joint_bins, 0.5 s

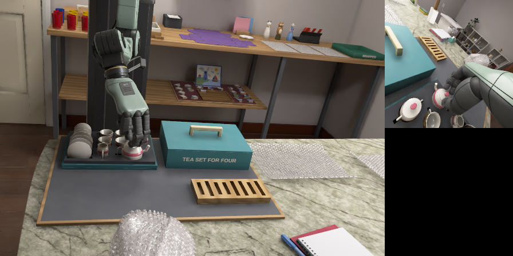R joints 17 3 105 20 -77 -32, 570 -56 85, 0 1 -100, 96 29 0, 21, tips 19 37 148, 31 79 150, 8 75 149, -13 49 73. Torso joints 694. Base. Camera 1435 -238 557, -84 34 -43, 31 94 14

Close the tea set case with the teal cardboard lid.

123 129 144 122 116 142 91 128 123 128 128 128 128 128 131 128 128 128 131 128 128 128 128
